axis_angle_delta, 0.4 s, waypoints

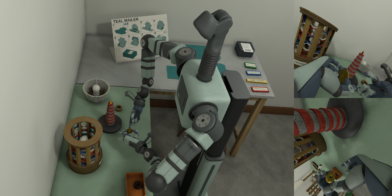R 327 -118 115, 32 92 22, 11 20 -97, 32, tips 13 8 105, 12 70 106, 5 37 62, -8 33 55. L 341 -61 125, -4 -97 -22, -100 4 0, 17, tips 14 -19 91, 14 -58 92, 5 -38 53, -8 -36 47. Base. Camera 495 928 1368, -16 -69 -70, -99 11 11

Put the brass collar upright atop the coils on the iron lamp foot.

right position: 0.1 0.5 0.1; rotation: -0.72 -0.41 0.56 0.1; gripper: 2.7; thumb: 0.0 0.5 0.0; index: 0.0 -0.4 0.0; middle: -0.1 0.0 0.0; ring: 0.0 0.0 -0.1
left position: 0.0 0.0 0.0; gripper: 0.2; thumb: 0.0 -0.4 -0.1; index: 0.1 0.7 -0.2; middle: 0.0 0.0 0.0; ring: 0.0 0.0 0.0
base: 0.0 0.0 0.0
